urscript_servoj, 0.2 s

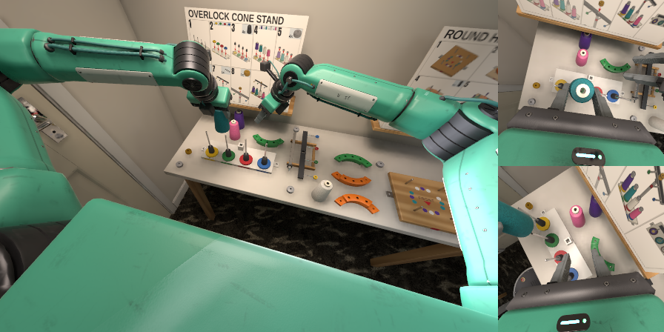R joints 90 14 -88 85 -91 64 2, 637 112 189, 16 44 -88, 94 -35 -1, 42. L joints 116 55 -110 126 76 -75 -105, 550 241 239, 46 2 -89, 4 -100 0, 45. Torso joints 567. Base. Camera 126 21 588, 56 16 -81, 27 -96 0
servoj([1.5638, 0.2372, -1.5367, 1.4871, -1.5954, 1.1154, 0.0397]) # right
rq_move(157) # right
servoj([2.0212, 0.9657, -1.9159, 2.2049, 1.3206, -1.3061, -1.8302]) # left
rq_move(150) # left
set_torso([0.567])
set_base([0.000, 0.000, 0.0000])

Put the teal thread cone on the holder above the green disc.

servoj([1.5644, 0.2373, -1.5379, 1.4895, -1.5992, 1.1143, 0.0447]) # right
servoj([2.0020, 0.9573, -1.9172, 2.2206, 1.3028, -1.2879, -1.8335]) # left
rq_move(173) # left
set_base([0.000, 0.000, -0.0002])
